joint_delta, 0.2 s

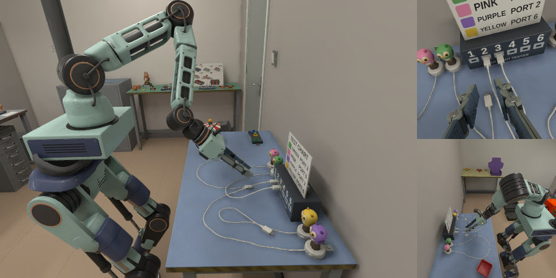R joints -39 63 -43 140 -17 -64 -136, 512 -17 88, 74 3 -68, 4 -100 1, 30. Torso joints 343. Camera 399 -657 497, -1 91 -42, 100 0 -3

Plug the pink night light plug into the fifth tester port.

R494524520503532483496500
